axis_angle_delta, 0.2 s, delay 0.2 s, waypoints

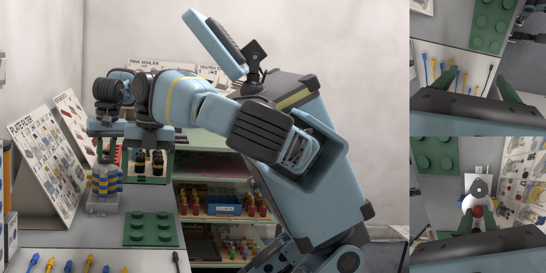R 557 -19 143, 0 0 -100, 96 28 0, 24. L 440 273 186, 0 0 -100, -100 1 0, 88. Base. Camera 467 1206 484, -16 -97 -20, -99 14 9

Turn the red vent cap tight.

right position: 0.0 -0.1 0.1; rotation: 0.00 0.00 -1.00 47.5; gripper: 1.7
left position: 0.0 0.0 -0.1; rotation: -0.76 0.40 0.50 0.4
base: 0.0 0.0 0.0
